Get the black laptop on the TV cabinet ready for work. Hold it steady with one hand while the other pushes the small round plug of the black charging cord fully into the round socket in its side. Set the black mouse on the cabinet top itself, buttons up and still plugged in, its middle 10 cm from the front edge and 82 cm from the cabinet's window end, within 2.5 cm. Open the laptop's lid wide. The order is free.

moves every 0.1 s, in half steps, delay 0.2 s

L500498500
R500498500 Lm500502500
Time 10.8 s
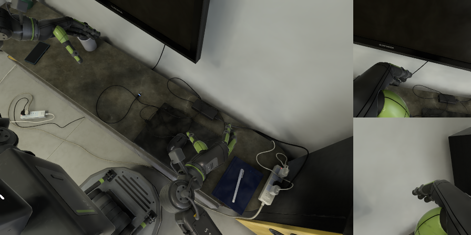C567 R528648306498554584598485512096t515488623i521606624m504606625r487607622l472604602e542644200 L434633371568568473474488404096t515512623i521394624m504394625r487393622l472396602e336648352

Li498500500m500519499r500511501l500502501
Li496500500m500544485r500542494l502524507
Li495500500m502556462r502564467l506554496
Lm502543456r503553448l507562468
Li498500500m502519468r502524454l504539454
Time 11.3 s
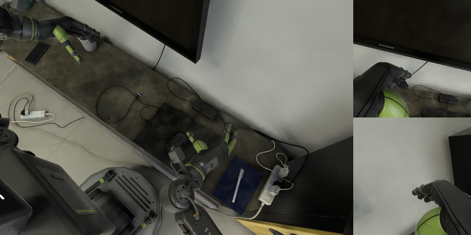C567 R528648306498554584598485512096t515488623i521606624m504606625r487607622l472604602e542644200 L434633371568568473474488404081t515512623i518394624m504437611r488435615l474421609e336648352

Lm501505486r501504475l502513462
Lm500501494l500499483
Lm500500495r500500497
Rm500498500 Lr500500498
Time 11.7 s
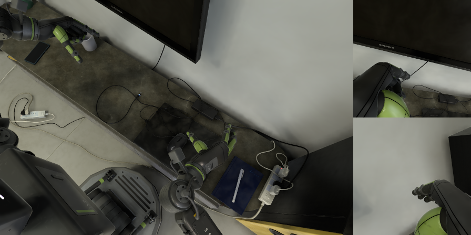C567 R528648306498554584598485512096t515488623i521606624m504606625r487607622l472604602e542644200 L434633371568568473474488404071t515512623i516395624m506457578r490460568l478461562e336648352

Ri498500500m500481499r500489501l500498501 Ll501500499
Ri496500500m500456485r500458494l502476507 Lr500500499
Ri495500500m502444462r502436467l506446496
Rm502457456r503448447l507438468
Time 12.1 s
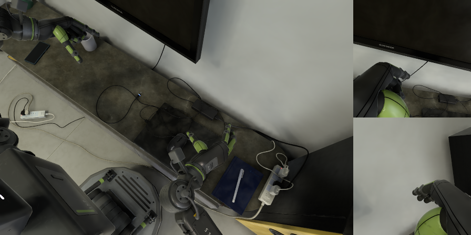C567 R528648306498554584598485512093t515488623i519606624m504586623r487592623l472599605e542644200 L434633371568568473474488404072t515512623i516395624m506456574r490460566l479461560e336648352

Ri498500500m502481468r502476454l504461454
Rm501495486r501496475l502487462
Rm500499493r500500493l500501483
Rt500501500i499499500m500500495r500500496l501500495 Lt500499500i500501500
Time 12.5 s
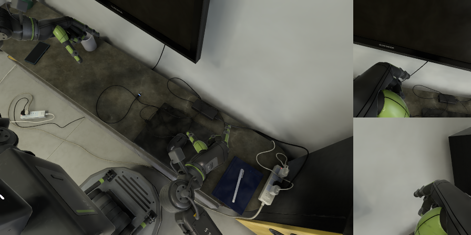C567 R528648306498554584598485512072t515488623i516605624m506544579r490540570l478539566e542644200 L434633371568568473474488404072t515512623i516395624m506456574r490460566l479461560e336648352

R502508499498502501500t500505501i499496501l501500498 L502510499500498500500t500488501i499511501
R505520502496504505500t500505501r500500499 L503526501501492502500
R511534503493508508500t500505501i500495501l500500499 L505546504502488504500t500485501i500515501
R514548506491512509500t500513503i501487503m500500498r500500499l500500498 L508564507502484504500t500487500i500514500
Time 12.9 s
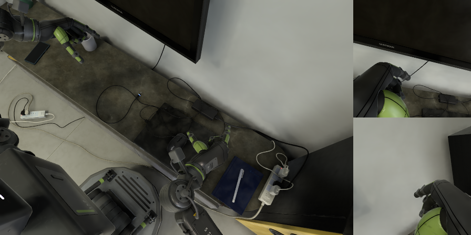C567 R528650306499555583599487510066t515492624i515602625m506544574r490540566l479539560e542645200 L434636371569568475477488403058t515503624i515404625m506456574r490460566l479461560e335648351

R518562509488516511500t500503501i500496501m501500500r500501500l500500499 L510582511504478503500t500486500i500513500
R522574511484518513500t500511502i500490502m500500499r500500499l500500499 L511596512504474503500t500487500i500512500
R523580513482520514500t500518501i500483501m500500497r500500497l500500498e502524538 L513602511502472504500t500488500i500513500
R523584513482522517500t501529500i502471500r500500497l501500497e501522540 L513602511503472505500t500490500i500512500
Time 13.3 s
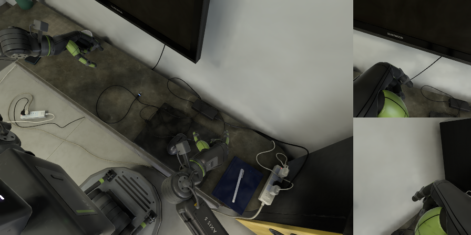C567 R532664308502562578600496500055t515499626i515594627m507544574r490540566l479539559e543650206 L436653374570570487492490401034t515488624i515419625m506456574r490460566l479461560e334655349

R524586512482522517500t501524499m500500497r500500497l501501497e498526539 L513602511505472504500t500491500i500507500
R524586512482522517500t500483498i500517498m500500503r500500503l500500502e496528540 L513602511505472504500t500493500i500505500
R525584514483522516500t499473498i498528498m500499503r500500502l500500503e495528539 L514602513503472505500t500498500
R525584514483520516500m500500504r500500502e493528538 L512602514503472505500t500501500i500501500
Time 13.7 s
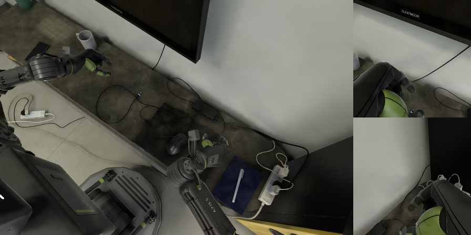C567 R537683311506573568598507484020t516523626i517571627m506544571r490540563l479539556e542655215 L439676377569572503513492401018t515476624i515430625m506457574r490460566l479461560e337667347

R524586512482520517500r500500501e491528539 L512602514505472504500t501493498i501509498m500500499r500500499l500500499
R524586512482522517500e488528542 L514604513506472506500t500499500i500501500m501500500r500499500
R524584512482522514500e487530543 L514602513504472507500t501491498i501508498m500500499r500500499l500500498
R524584512482520514500e485528544 L514602513503472505500t501486496i502513496m500500497r500500497l500500497
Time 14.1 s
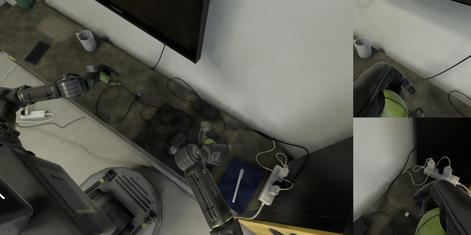C567 R543702314506582557593516467058t515497624i515596625m506544575r490540566l479539559e540661223 L442699381564575518533495406011t516472624i516436624m506457574r490460566l479461559e346683342

R524584512483520516500 L513602511505474504500t499501501i499497501m500500501r500500501l500500501
R523582513485520515500 L513602511505474504500r500500501
R519578510488516511500 L510598511504476503500m500500502l500500502
R514570506490512507500 L508592507502482504500
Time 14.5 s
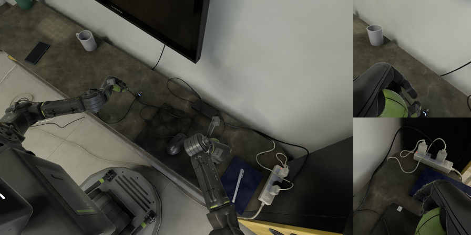C567 R548722316504589545585521451058t515497624i515596625m506544575r490540566l479539559e536668233 L444722385556576532551498414008t515469624i516436625m507457574r490460566l479461559e356697334

R508558503494508506500e486516521 L504580503501488502500
R503546501 L501562502
R502530499 L499544498e505506493
R499520498500500500500 L499528498
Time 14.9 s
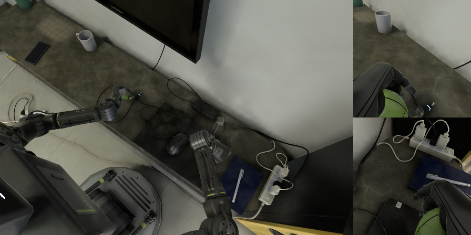C567 R550735317503592540581522445058t515497624i515596625m506544575r490540566l479539559e533672238 L446740387552577538559500420013t515473625i515433626m506457574r490460566l478461560e362703328

R500510500 L498514501
L499504498501500502500
hold
hold
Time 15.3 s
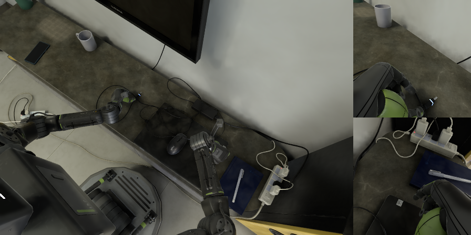C567 R550739317503592540581522445058t515497624i515596625m506544575r490540566l479539559e532674238 L446745387552577538559500420013t515473625i515433626m506457574r490460566l478461560e362704328

hold
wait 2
R500496496 L500496500
hold
R499496498 L499496498
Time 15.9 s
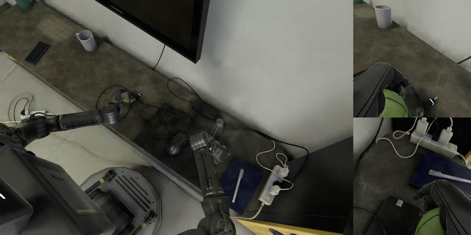C567 R550738317503592540581522445058t515497624i515596625m506544575r490540566l479539559e532674238 L446744387551577538559500420013t515473625i515433626m506457574r490460566l478461560e362704328

hold
hold
R503504501t500505500i500495500 L507502505
R505512502501500502500 L517506511
R510522502t500501500i500499500 L527512517500498500500
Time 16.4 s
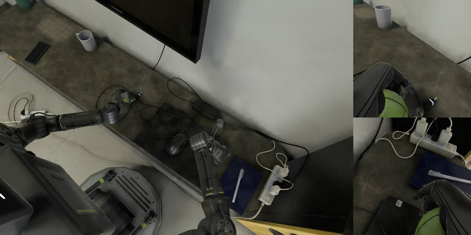C567 R550738317503592540581522445058t515497624i515596625m506544575r490540566l479539559e532674238 L446744387551577538559500420013t515473625i515433626m506457574r490460566l478461560e363704328

R512526501502500504500t500509501i500491501m500500498r500500499l500500499 L531516520
R509524500t500501500i500499500m500500499r500500501l500500501 L527514517
R505514502 L519506510
R503504501m500500501r500500501l500500501 L509502504
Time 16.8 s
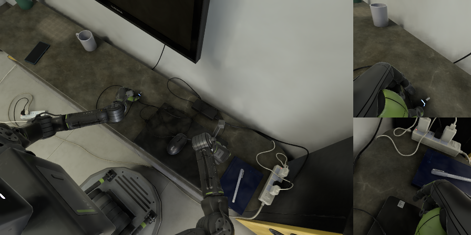C567 R553744318501591540580524445048t515504625i515589626m506544574r490540565l479539559e531676238 L452747391551577539560500420013t515473625i515433626m506457574r490460566l478461560e370706328

hold
R499498498
hold
hold
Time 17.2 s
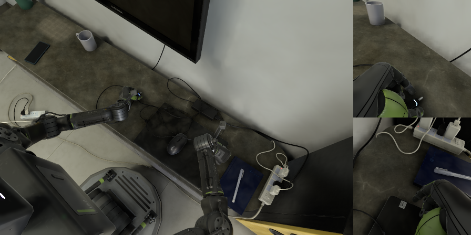C567 R553745318501591541580524445051t515502624i515591625m506544574r490540566l478539560e531676239 L453748392551577539560500420013t515473625i515433626m506457574r490460566l478461560e372706328

hold
R500500500 L499500498
R500504500 L499504498
R499508498 L499508498
R499508498 L498508501
R499508498 L498508501
R499496498 L499498498
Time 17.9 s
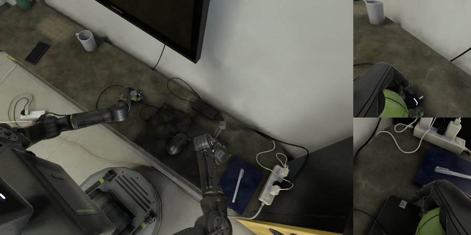C567 R553747318501591541580524445051t515502624i515591625m506544574r490540566l478539560e530677239 L453750392551577539560500420013t515473625i515433626m506457574r490460566l478461560e372706328

hold
hold
R500498500 Lt500501500
hold
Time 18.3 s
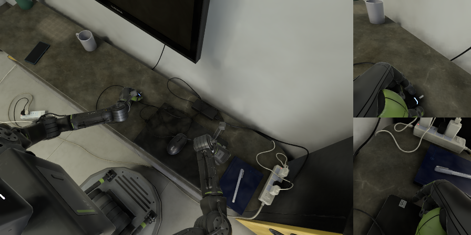C567 R553747318501591541580524445051t515502624i515591625m506544574r490540566l478539560e530677239 L453750392551577539560500420013t515473625i515433626m506457574r490460566l478461560e372706328

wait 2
R499502498
R499506498 Lt499501499
R499508498
R499498498
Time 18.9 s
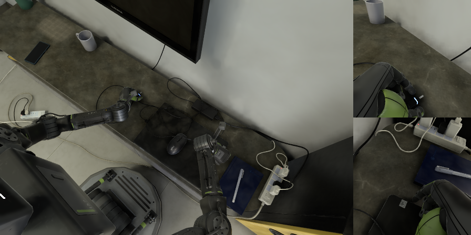C567 R553747318501591541580524445051t515501624i515591625m506544574r490540566l478539560e530677239 L453750392551577539560500420014t515474624i515433626m506457574r490460566l478461560e372706328

Rt500501500
Lt500499501
hold
Rt500501500
hold
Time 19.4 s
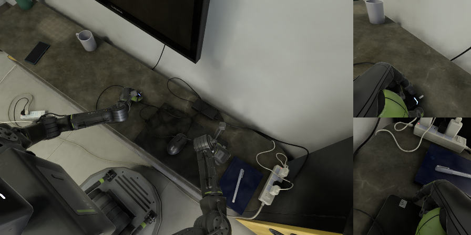C567 R553747318501591541580524445051t515502624i515591625m506544574r490540566l478539560e530677239 L453750392551577539560500420014t515474625i515433626m506457574r490460566l478461560e372706328

Lt500494500i500506500
R495496503 L496498497
R491496505502500499500t500502500 L495496496t500494500i501506500
R489498506t500501500 L498498496t500494500i501507500
R491500505 L499502498t500495500i501506500
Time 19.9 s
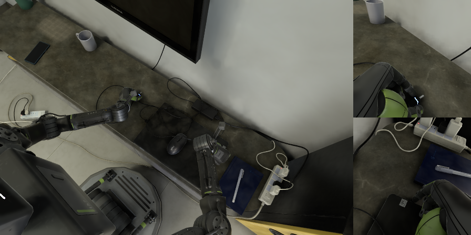C567 R552747318501591541580524445050t515502624i515591625m506544574r490540566l478539560e529677239 L453750391551577539560500420006t515468625i515438626m506457574r490460566l478461560e372706328

R495500503 Lt500494500i501506500
R498502501t500499500 Lt500496499i501504499
Lt500489496i502512496m500500498r500500498l501500498
R497504499 Lt501482493i503518492m500500497r500500497
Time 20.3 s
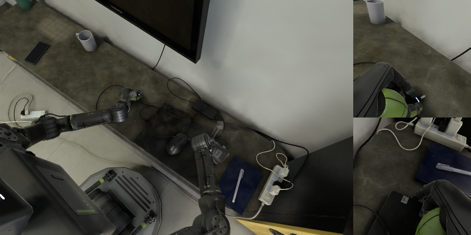C567 R552747319501591541580524445051t515502624i515592625m506544574r490540566l478539560e529678240 L453750391551577539560500420001t516465625i516442627m506457574r490460566l478461560e372706328

Lt501479492i503520491m500500497l501500497
Rt499500500 Li503521491m500500497r500500497
Lt501480492m500500497r500500497l501500498
Ri501499500 Li503520492m500500497l501500498
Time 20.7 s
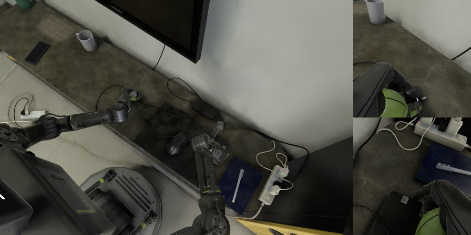C567 R552747319501591542580524445051t516502624i515592625m506544574r490540566l478539560e529678240 L453750391551577539560500420000t516464624i516444625m506457571r490460563l479461557e372706328

Rt499501500 Lm500500497r500500497l500500498
Ri500498500
Rt498501500 Lt503482493i496520490m500500497r500499497l500500498
Lt504485494i495513493m500500497l500499498
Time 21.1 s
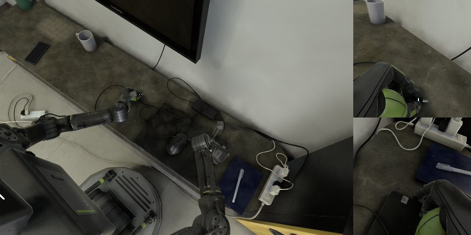C567 R551747319501591542580524445051t516502624i516592625m506544574r490540566l478539560e529678240 L453750391551577539560500420000t513459623i524450625m506456567r490460560l479461554e372706328

Lt505484494i496514493m500500497
hold
Rt498501501i500499501 Lt508484494i501516492m500499498r499499499l500499499
hold
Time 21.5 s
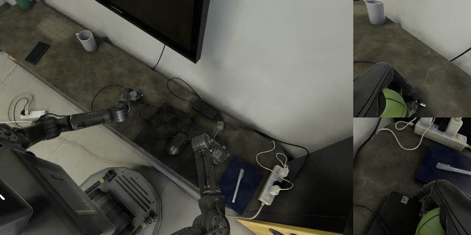C567 R552747319501591542580524445051t516502624i515591625m506544574r490540566l478539560e529678240 L453749392551576539560500420000t509459622i518448624m507456564r490459558l479460552e372706328

Lt507487496i501513494r500499499
Rt498500500 Lt501495499i499506498m500500501r501500500
Rt499507500i500492500m500500499r500500498l501500498 L500500500t498501500i498499500m500501501r501501501l500501501
Rt500515500i501484500m500500497r500500497l501500497 Lt499503500i499497500r500501501
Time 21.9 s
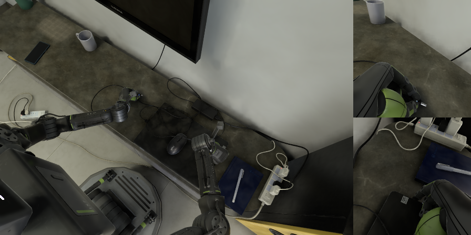C567 R552747319501591542580524445051t516502625i515591626m506544574r490540566l478539560e529678240 L453749391551576539560500420000t509459623i519449625m506455563r490458557l478459552e372706328

Rt500521499i501479499r500500497 Lt500505500i499495500
R496504502t500519500i501481500m500500497r500500497l501500497 Lt503511501i498488501m500501504r499500503l500500502
Rt500515500i501484500m500500497r500500497 Lt506513501i498486501m500500506r500500504l500500503
Rt499509500i501490500m500500497r500500497l501500498 Lt506511501i497485501m500500506r500501504l501501503
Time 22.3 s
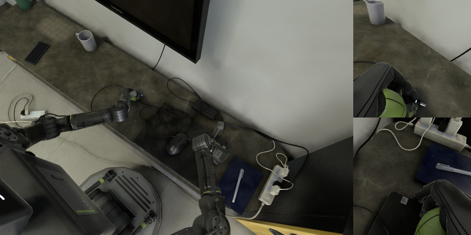C567 R552747319501591542580525445045t517506625i515588626m506544571r490540563l479539557e529678239 L453749391551577539560500420000t509464623i518445624m507457564r490460558l478460553e372706328

Rt498505500i500493500m500500497r500500497l500500498 Lt504503501i497490500m500500506r500502503l500500502
Rt498502500i500495500m500500497r500500497l500500498 Li498499500m500500505r500501503l500500502
Rt498501500i500497500m500500497r500501498l500501498 Li499503500m500500502l500500502
Rt498500500i500498500l500501499 Lt500498500i500505500m500499502
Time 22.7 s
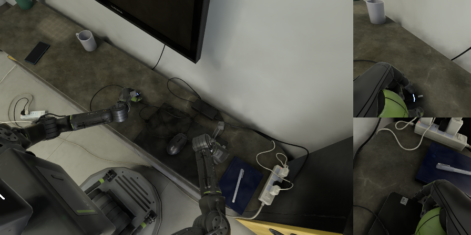C567 R552747319500591542580525445045t517506625i515589626m506544568r490540560l479539554e529678239 L453750391551577539560500420014t515473624i515430625m507457572r490461563l478460556e372706328

Rt498499500i500499500m500500501r499502501l500501501 Lt500499500r500499501l501500502
Rt498499500m500500503r499501502l500500502 L499498498r500499501
Ri500499499m500500504r500500503l500500503 Lr500499501
Rm500500503r500500503 Lr500500501l500501501
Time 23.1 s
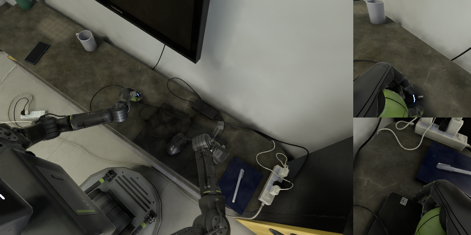C567 R552747319500591542580525445046t517505625i515589626m506544567r490541560l479540554e529678240 L453750391551577539560500420011t515471624i515435625m507456574r490460565l479460559e372706327

Rm500500503l500499502
Rr500500502
Rt498499500i500502501l501499501
Rm500500501l501500501 L500498500
Rt498498499i500503500m500500503r500499503l501500502
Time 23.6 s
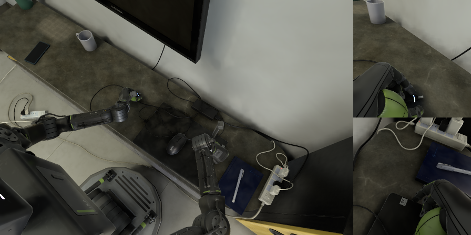C567 R551747319501591542580525445047t517504625i515588625m506544571r490541563l478539557e529678240 L453750391551577539560500420011t515471624i515435625m507456574r490460566l479461560e371706327

Rt497498499r500500502l500500502
Rr500500502 L497498499t500499500
R497500499 L490498503t500494499i501505499m500500499l500500499
R499498498t497500500 L484498504t500499500i500501500m499500500l501500500
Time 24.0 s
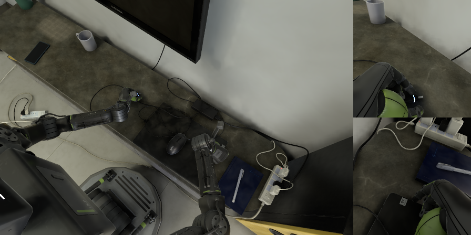C567 R551747319501591542580524445050t516502624i515590625m506544574r490540566l479539559e529678240 L453750391551577539560500420011t515471624i515435625m507456574r490460566l479461560e371706327

L488500502t501492498i501507498m500500499r500499499l500500499
R499498498500500500500 Lt500501500i500499500m500500501r500499500l500500501
L500500500t500494499i500505499m500500499r500499499l500500499
L500500500t500491497i501508498m500500497r500500497l501500497
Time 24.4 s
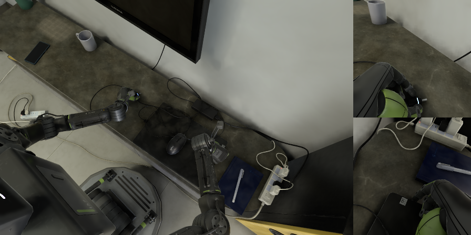C567 R551747319501591541580524445052t515501624i515591625m506544574r490540566l479539559e529678240 L450750392551577539560500420003t516466624i516439624m506456573r490460565l479461559e369706328

Rt499501500 Lt501489497i502510497l501499497
L499500498t499507502i499495502m500500502r500500502l500500501
Rt499502500 Lt499509502i499493502m500500502r500500502l500500502
Lt498510502i498493502m500500502
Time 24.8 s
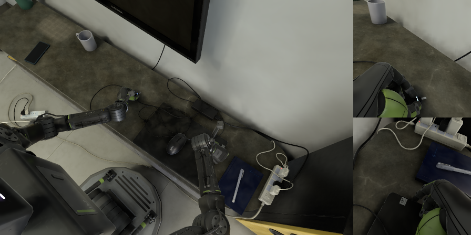C567 R551747319501591542580524445051t514501624i515591625m506544574r490540566l479539559e529678240 L451750392551577539560500420000t516463623i516442624m506456571r491460563l479461557e370706328

Lt498508501m500500501r500500501l500500501
Rt500502501 Lt499497501i500503501
Lt499494500i500505500
L499504498i501507500
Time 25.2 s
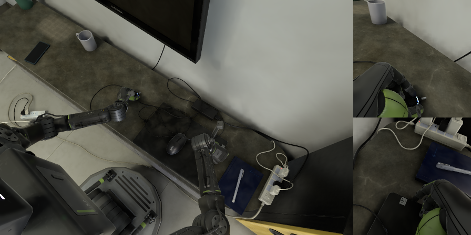C567 R551747319501591542580524445051t514502624i515591625m506544574r490540566l479539559e529678240 L451750392551577539560500420009t516471625i515437626m507456574r491460565l479461559e370706328

Lt499492499i501508499
Li501507499
Rt501502500 Lt499498499i501503499
Lt499492497i501509497m500500499r499500499l500500499
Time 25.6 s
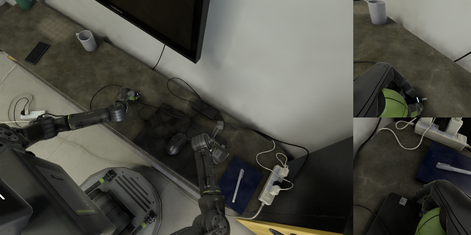C567 R551747319501591542580525445051t514502625i515591625m506544574r490540566l479539559e529678240 L451750392551577539560500420001t516465625i516443626m507456574r491460566l479461559e369706327

Lt500485494i503516493m500500497r500500497l501500497
Lt500480493i503520492
Rt501502500 Lm500500497r500500497
Lm500500497r500500497l501500497
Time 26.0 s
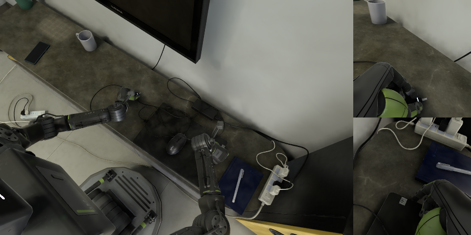C567 R551747319501591542580525445051t515502625i515591625m506544574r490540566l479539559e529678240 L450750392551577539560500420000t517464624i516444626m507456572r490460564l479461558e370706327

Lm500500497
Lm500500497r500500497
Rt500502499 Lm500500497r500500497l500500498
hold
Lm500500497r499499498l500499498
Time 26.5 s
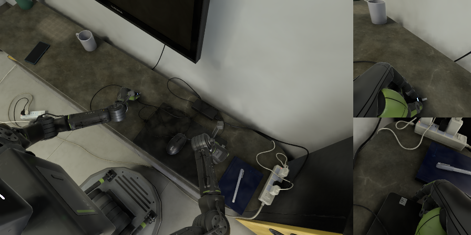C567 R551747319501591542580524445050t515502625i515591625m506544574r490540566l479539559e529678240 L450750392551577539560500420000t517464624i516445626m507456568r491460560l480461554e370706327

L503500501500504500500
L506498503500510500500
Rt499500501 L512496505500516500500m500499498r500499499l500499499
L515494508500520500500t501485494i503516493
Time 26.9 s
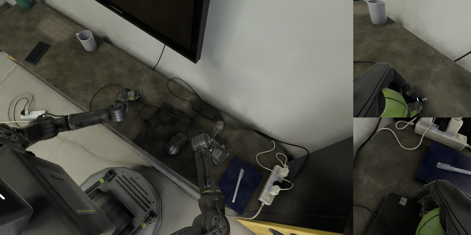C567 R551747319501591542580524445049t516503624i515591625m506544574r490540566l479539559e529678240 L451750392552577538559500419000t516463624i516444626m507456565r490459558l479460552e369705328

L519490510500526500500t501490497i502511496m500499498r500499498
L523488510500530500500t500492497i501509497r500499499l500499499
Rt499500500 L523488506500534500500e484476529
L521492498500534500500r500499500e482474530
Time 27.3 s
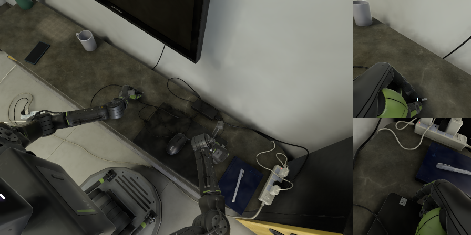C567 R551747319501591542580525445050t515503625i515591625m506544574r490540566l479539559e529678240 L455749394557577529544500410000t516464624i517444626m507455563r490458556l479459551e367702332

L519496490500534500500t501490497
Rt499499500 L521498484500536500500t501491498
R499500498 L521498484500536500500
L521498484500534500500
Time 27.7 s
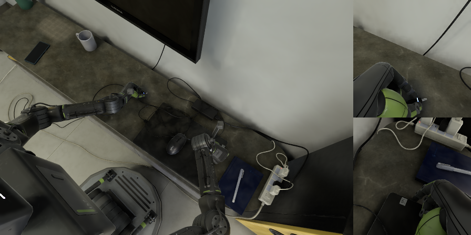C567 R551747319501591542580525445050t515503625i515591625m506544574r490540566l479539559e529678240 L460748393562577513520501402000t516464624i516444626m507455562r490457556l478458551e363697337

L523498483499534498500t501490497
L522498482499536498500t501491497
L522498482500536500500t501490497
L521498484500534500500t501489496i502512496
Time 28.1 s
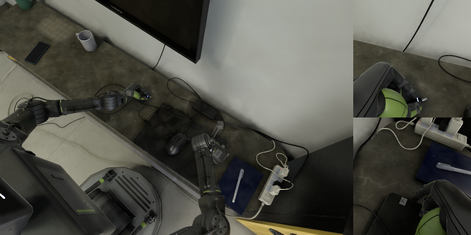C567 R551747319501591542580525445050t515502625i515591625m506544574r490540566l479539559e529678240 L465748389564577496494500400000t516464625i516444626m507455562r490457556l478458551e362693342

Rt500500499 L521498484500532500500t501490497i502510496
L518498486500530500500t501489496i502512495
L516498487500526500500t501491497i502510496
L513498491500520500500i501509497
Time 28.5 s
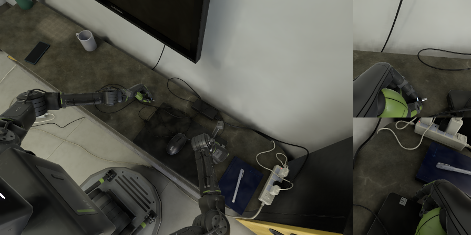C567 R551747319501591542580525445051t515502624i515591625m506544574r490540566l479539559e529678240 L470749385561577481469500405000t516464624i516444626m507455562r490457556l478458551e365686349

Ri500500501 L509498491500514500500t500491497
Rt501500501 L505498493500510500500
hold
Rt500500501 L502496499500502500500
